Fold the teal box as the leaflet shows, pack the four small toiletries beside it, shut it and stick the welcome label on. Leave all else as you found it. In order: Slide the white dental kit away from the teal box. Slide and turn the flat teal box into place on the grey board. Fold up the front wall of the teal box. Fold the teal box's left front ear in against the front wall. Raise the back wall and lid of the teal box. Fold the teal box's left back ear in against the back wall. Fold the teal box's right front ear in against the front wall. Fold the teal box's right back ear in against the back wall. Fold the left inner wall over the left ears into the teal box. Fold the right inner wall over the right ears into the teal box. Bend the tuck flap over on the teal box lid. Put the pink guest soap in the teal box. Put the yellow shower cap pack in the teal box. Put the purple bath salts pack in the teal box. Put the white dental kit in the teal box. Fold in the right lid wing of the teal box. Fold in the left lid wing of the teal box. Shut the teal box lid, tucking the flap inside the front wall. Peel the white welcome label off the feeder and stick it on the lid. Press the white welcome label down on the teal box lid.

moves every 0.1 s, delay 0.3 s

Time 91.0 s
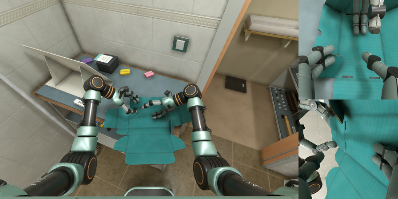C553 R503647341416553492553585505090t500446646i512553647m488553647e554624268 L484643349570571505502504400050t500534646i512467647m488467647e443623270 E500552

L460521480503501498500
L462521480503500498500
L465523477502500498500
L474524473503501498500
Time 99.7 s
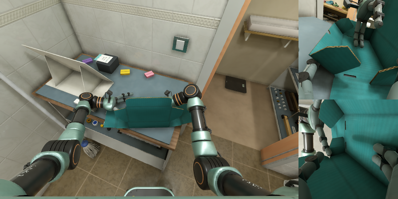C553 R503647342416553492553585506090t500446646i512553647m488553647e554624268 L478650354599517499503480402126t500594633i512410636m488446650e430616280 E500552

Lm500523497
Lm500523496
Lm500522495
L499507499506500500500
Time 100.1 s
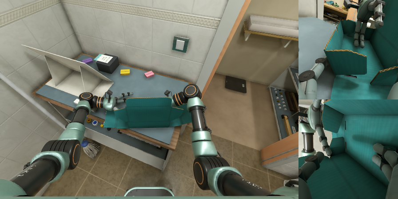C553 R503647342416553492553585506090t500446646i512553647m488553647e554624268 L478650354599517499503480402126t500595633i512410636m488464651e430616280 E500552

L499503499511500501500
L499500499516500501500
L499498499519501501500
L499499499519501501500
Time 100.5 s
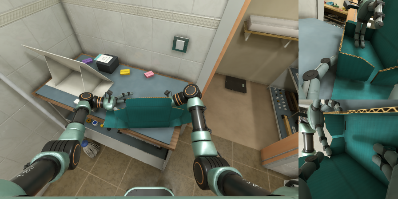C553 R503647342416553492553585506090t500446646i512553647m488553647e554624268 L478650354599517500503482402126t500595633i512410636m488475650e430616280 E500552

L500503500514500500500
Lm500514498
Lm500516497
Rm500529494
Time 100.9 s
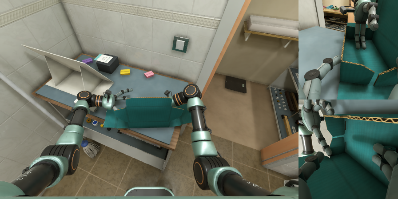C553 R503647342416553492553585506090t500446646i512553647m488553647e554624268 L478646354598518502503499400126t500593634i512410636m488481649e429619277 E500552

L500509499i500501501m500512496
Li500511508m500520492
Ri500524494m500529493 Li500522510
Li500522510
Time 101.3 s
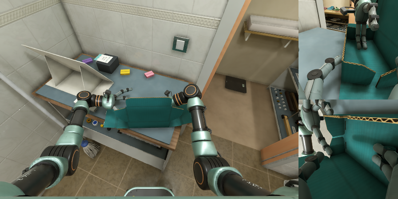C553 R503647342416553492553585506090t500446646i512553647m488553647e555624268 L478646355598517504503501400126t500592635i512410636m488483650e429619276 E500552

Li500521507
Li500518504
Rm500530492 Li500514503
Li500511501
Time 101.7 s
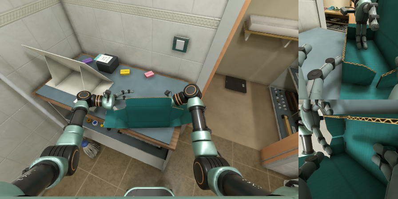C553 R503647342416553492553585506090t500446646i512553647m488552648e554624268 L478646355598517504504501400120t500592635i512427645m488484649e429619276 E500552

Li500509500
Rm500530491
hold
hold
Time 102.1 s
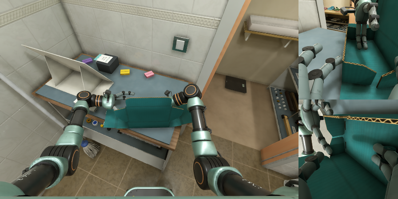C553 R503647342416553492553585506090t500446646i512553647m488552648e554624268 L478646355598517504504501400109t500592635i512446650m488485649e429619276 E500552

hold
Ri500525495 Li500508498
Li500523499
Rm500531491 Li500523499
Li500522497
Li500522495
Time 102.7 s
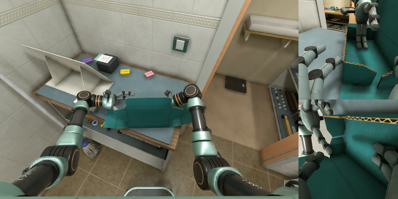C553 R503647342416553492553585506089t500446646i512553646m488552647e554624268 L478646355598517504504502400107t500591635i512451649m488485649e429619276 E500552

Li500521493
Li500519494
Ri500525495m500531491 Li500517494
Li500513495
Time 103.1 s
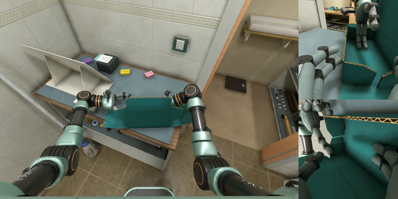C553 R503647342416553493553585506089t500446646i512553646m488552647e554624268 L478646355598517504504502400094t500591635i512476647m488485649e429619276 E500552

hold
hold
Rm500532491 L500514497502501500500
Rm500532490 L500518497500501500500
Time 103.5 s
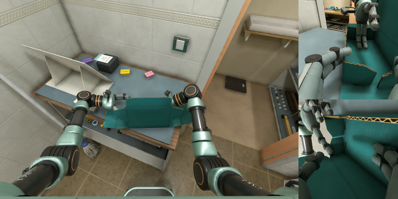C553 R503647342416553493553585506090t500446646i512553646m488552647e554624268 L478646355598517504504502400081t500591636i512500639m488485649e429619276 E500552

Ri500525495 L500522497499501500500
L499525496499501501500
L499524495501501501500
Li500499501
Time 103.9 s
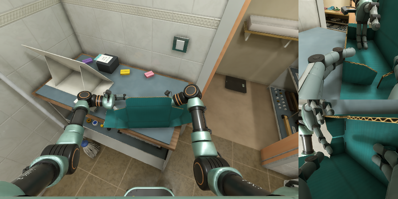C553 R503647342416553493553585506090t500446646i512553647m488553647e554624268 L478646355598517503504499400079t500591636i512504637m488486649e430618277 E500552

Li500498502
Rm500530491 Li500497503
R503512500t500504500i500509499m500511498 Li500496504
R503497502498502498500t500505500i500493500m500498500 Li500495504
R504479504498504497500t500509500i500490500m500495501
R505462506499504496500t500502500m500493501
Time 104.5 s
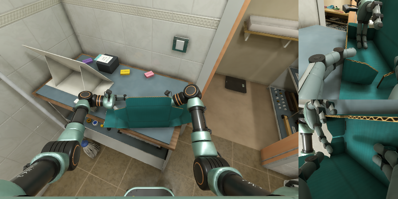C553 R503647342416553493553585507091t500446646i512554647m488554646e554624268 L478648356599517502503495400078t500591635i512505637m488486648e430617280 E500552

R509457507500504494500t500501500i500495500 Li500497501
R519463507501503492500i500497500m500495500 Li500495501
R529474505501501490500t500495500m500495500 Li500493502
R537485500503500489500 Li500491503
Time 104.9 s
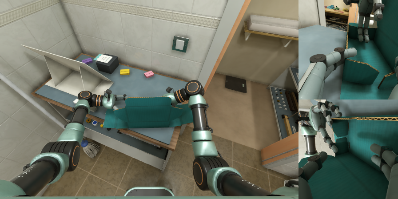C553 R504641342417556495556583503080t500452646i512548647m488552646e553624268 L478647356599517502503495400078t500592635i512506637m488488648e429617279 E500552

R542495495505500489500t500504500i500496500m500497500 Li500489505
R543501492506500490500t500517499i500489499m500490499 Li500488507
R542502490507500490500t500507500i500499500m500499500
R536504484506501489500t500506500i500497500m500495500
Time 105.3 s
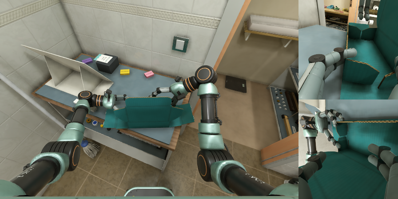C553 R517627344427568500568573504079t500449646i512544647m488545647e559622273 L478647356599517502503495400078t500592635i512506635m488488648e430617279 E500552

R527507477505501488500t500496500i500506500m500503500
R520509473505502488500i500504500
R517510470505502488500m500503500
R516510470505502489500
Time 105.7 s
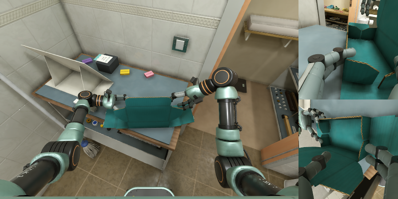C553 R535627338439578508579561509064t500459646i512539647m488540647e573624267 L478647356598517502503495400078t500591636i512505636m488488648e429617279 E500552

R515510471505501490500
R509507483503500493500
R504503497500500497500
R509501517496499501500
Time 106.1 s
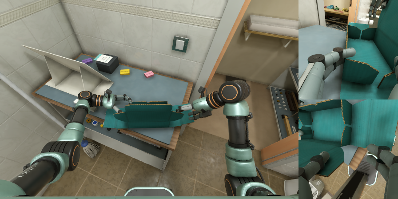C553 R544631326454587517589545511070t500455645i512542647m488542647e579628253 L478647356599517502503495400078t500591635i512504637m488487648e429617279 E500552

R516501534493499503500t500502500
R521506542491499503500 L499522494
R520512540491499502500
R515522534491500501500
